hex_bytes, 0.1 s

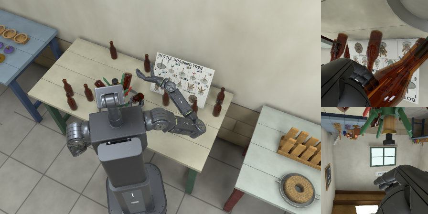R -117 1324 1144, -40 -62 67, -91 37 -20, 81, tips 12 -7 104, 17 86 105, 3 86 105, -10 86 102, -23 84 88. L -177 1531 1055, 19 -30 94, -83 -56 -1, 43, tips 13 -10 105, 18 -65 105, 4 -66 105, -10 -67 102, -23 -65 92. Base. Camera 1727, -1 84 54, 100 1 0

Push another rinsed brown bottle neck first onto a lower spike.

80080080080080080000080080080080080080080080080080080080080080080089E7FE7EB800800800A89800800800800800800800800800800800800800800800800800800
